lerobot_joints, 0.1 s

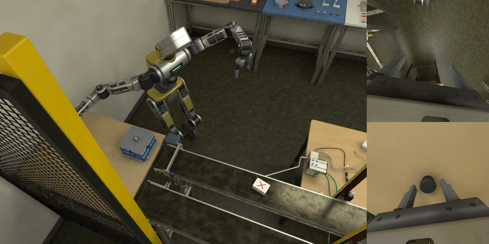R joints 97 131 -102 49 -89 82 -79, -101 -746 0, 0 0 -100, -3 -100 0, 60. L joints 126 50 -105 89 -68 103 -141, 449 279 257, 0 0 -100, 0 100 0, 110. Torso joints 408. Base. Camera 1164 -839 1456, -47 37 -80, 70 71 -8
{"right_j1.pos": 97.5, "right_j2.pos": 130.5, "right_j3.pos": -102.2, "right_j4.pos": 49.2, "right_j5.pos": -89.4, "right_j6.pos": 81.9, "right_j7.pos": -79.2, "right_grip.pos": 55, "left_j1.pos": 126.0, "left_j2.pos": 50.1, "left_j3.pos": -105.4, "left_j4.pos": 89.2, "left_j5.pos": -67.5, "left_j6.pos": 102.9, "left_j7.pos": -141.4, "left_grip.pos": 100, "t1.pos": 407.7, "forward.pos": 0.0, "left.pos": 0.0, "turn_left.pos": 0.0}

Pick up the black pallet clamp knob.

{"right_j1.pos": 98.0, "right_j2.pos": 130.5, "right_j3.pos": -102.9, "right_j4.pos": 49.1, "right_j5.pos": -89.5, "right_j6.pos": 81.4, "right_j7.pos": -79.2, "right_grip.pos": 55, "left_j1.pos": 126.0, "left_j2.pos": 50.1, "left_j3.pos": -105.4, "left_j4.pos": 89.2, "left_j5.pos": -67.5, "left_j6.pos": 102.9, "left_j7.pos": -141.4, "left_grip.pos": 100, "t1.pos": 407.7, "forward.pos": 0.0, "left.pos": 0.0, "turn_left.pos": 0.0}
